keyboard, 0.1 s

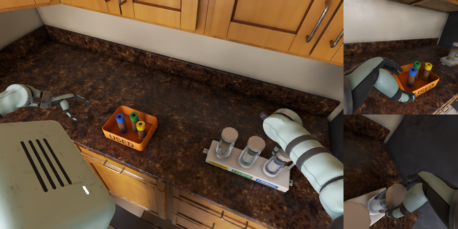R 389 603 340, -1 100 0, 100 1 9, 63, tips 12 1 104, 17 77 105, 3 77 106. L -345 601 511, 65 66 -37, -50 1 -87, 56, tips 13 -5 104, 18 -74 105, 3 -73 105. Base. Camera 777, 1 77 64, 100 -1 0

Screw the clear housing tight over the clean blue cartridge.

R> q12
